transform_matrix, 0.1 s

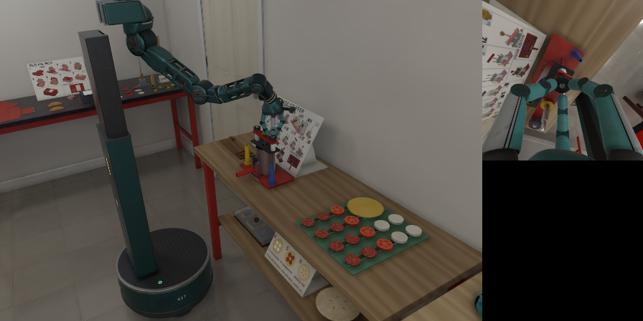R 477 -421 235, -1 0 -100, -100 -1 1, 23, tips 0 -20 153, 17 10 153, -17 10 153. Base. Camera -345 -1714 906, 40 79 -46, 88 -48 -5
matrix: 0.010 -1.000 -0.013 0.477 -1.000 -0.010 -0.004 -0.421 0.004 0.013 -1.000 0.235; gripper: 0.023; thumb: 0.000 -0.020 0.153; index: 0.017 0.010 0.153; middle: -0.017 0.010 0.153
base: 0.000 0.000 0.000

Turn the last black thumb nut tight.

matrix: 0.443 -0.896 -0.002 0.478 -0.896 -0.443 -0.003 -0.421 0.001 0.003 -1.000 0.236; gripper: 0.022; thumb: 0.000 -0.019 0.153; index: 0.018 0.010 0.153
